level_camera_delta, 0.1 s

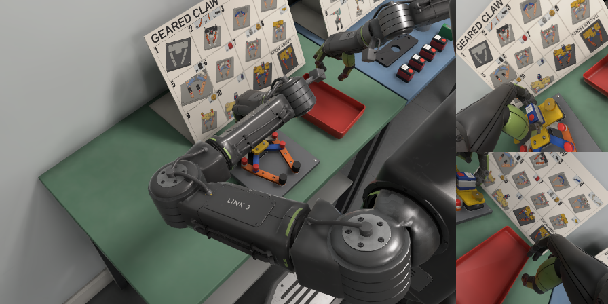R 273 838 831, 1 100 0, -87 1 50, 35, tips 15 22 124, 24 72 125, 6 72 125, -10 40 66, -21 39 59. L 65 839 663, -1 100 1, 70 1 -71, 34, tips 15 -22 124, 23 -71 126, 6 -71 125, -10 -43 56, -22 -42 50. Base. Camera 915, 0 82 57, 100 0 0

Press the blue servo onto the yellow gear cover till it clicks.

R500500500500500500499t500500500i500500500m499500500r500500500l499500500 L500501500500500500485t503472491i498515496m500513495r500501501l500500500 B500500500
